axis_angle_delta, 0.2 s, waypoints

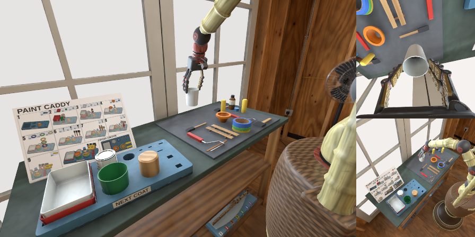R 711 190 1092, 35 4 -94, -13 99 0, 77. Base. Camera -153 516 1278, 89 -24 -38, -27 -96 -4

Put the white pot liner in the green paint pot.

position: -4.1 4.3 0.0; rotation: 0.18 0.46 0.87 1.0; gripper: 7.6
